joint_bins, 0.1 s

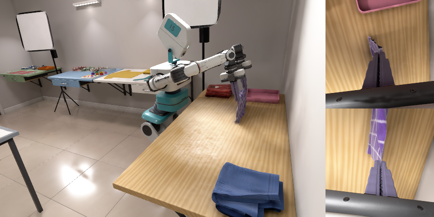R joints 112 26 -92 77 -83 92 -43, 575 -133 937, 25 2 -97, 97 7 25, 2. L joints 106 26 -82 82 -90 101 148, 553 134 938, 25 3 -97, 97 4 25, 2. Torso joints 188. Base. Camera 862 -1292 1369, -54 75 -38, 83 56 -8

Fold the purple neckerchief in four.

128 125 128 125 122 122 127 10 129 129 127 127 121 122 124 5 128 128 128 128
